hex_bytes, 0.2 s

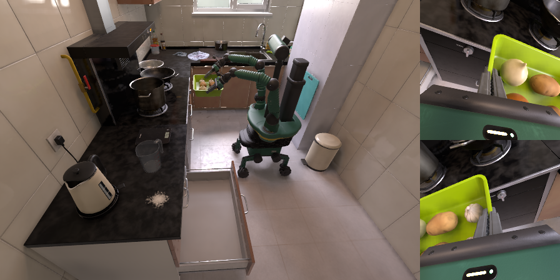R -36 698 1797, -76 63 -16, -7 16 98, 3. L -14 698 1466, -77 64 6, -6 -16 98, 3. Base. Camera 1607, 1 64 77, 100 -1 0

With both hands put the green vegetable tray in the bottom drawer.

800800800800800800FF48007FC7FF800800800FEF7F4B3B800
